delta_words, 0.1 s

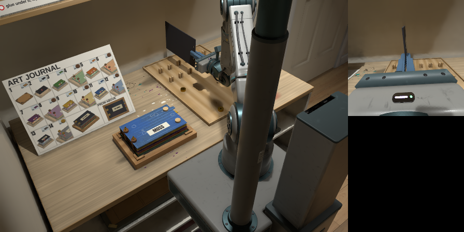R 50 710 1229, -60 -4 80, 80 0 60, 3. Base. Camera 863, -4 66 75, 100 5 0

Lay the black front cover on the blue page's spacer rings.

R left 10 up 14 near 26 tipaway 6 ccw 6 tipleft 3 close 3
